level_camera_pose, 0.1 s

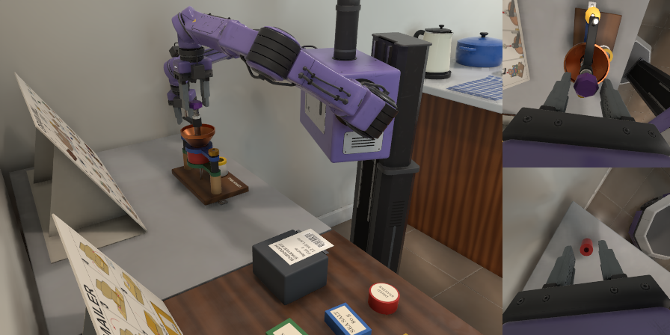R -258 539 1515, 4 99 17, 97 0 -23, 40. L -163 356 1139, 0 100 0, 87 0 48, 49. Base. Camera 613, -1 44 90, 100 2 0
R436635629504599517597500477040 L459589535500600500587500548049 B500500500

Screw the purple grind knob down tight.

L459589535499600500546501589049
